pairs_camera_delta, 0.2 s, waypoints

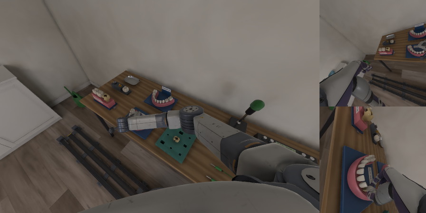R -138 112 772, 37 50 78, -24 -76 61, 6, tips 16 32 124, 15 61 126, 7 44 64, -10 42 57, -22 41 51. L -510 45 286, 0 65 76, 19 75 -64, 96, tips 15 12 123, 21 -106 124, 4 -106 125, -13 -107 122, -28 -104 102. Base. Head -11 50. Camera 745, 0 -65 -76

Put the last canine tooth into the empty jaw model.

R: position x=+0 y=+6 z=+8 rotation rx=+0.1 ry=-0.1 rz=+0.0 grip=-6 thumb thumb_x=+1 thumb_y=+8 thumb_z=-2 index index_x=+1 index_y=-8 index_z=-2 middle middle_x=+0 middle_y=+0 middle_z=+0 ring ring_x=+0 ring_y=+0 ring_z=+0 little little_x=+0 little_y=+0 little_z=+0 | L: position x=+0 y=+0 z=+0 | base forward=+0 left=+0 turn_left=+0.0 | head pan=+0.1 tilt=+0.0
